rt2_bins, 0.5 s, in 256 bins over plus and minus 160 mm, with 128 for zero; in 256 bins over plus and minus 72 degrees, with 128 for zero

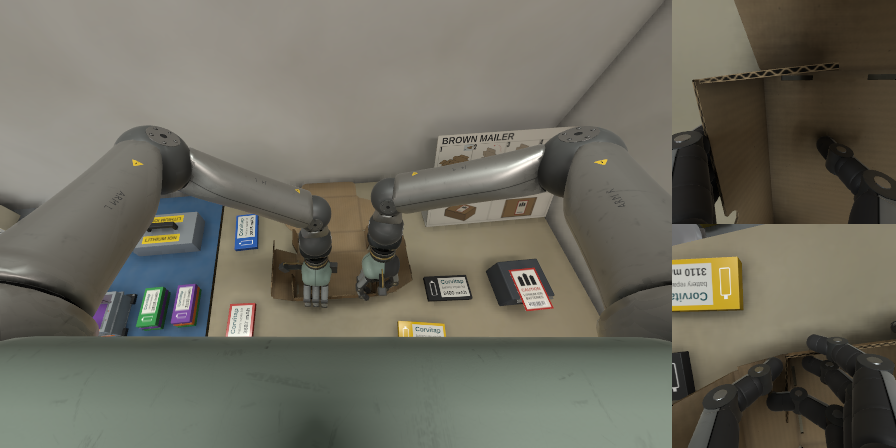R 340 -113 76, -29 -3 -96, 1 100 -3, 19, tips 0 -10 145, 23 31 147, 0 26 147, -23 -10 124. L 355 52 28, -19 2 -98, 98 -4 -19, 67, tips 0 43 145, 23 -42 147, 0 -42 147, -23 -43 147. Base. Head 0 60. Camera 118 -1 813, 50 0 -87, 0 -100 0

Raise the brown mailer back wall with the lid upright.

0 181 129 147 125 108 135 216 128 128 128 128 128 128 128 127 127 128 124 129 128 128 128 128 128 128 92 128 129 128 128 127 128 128 127 128 128 128 128 128 128 128 128 128
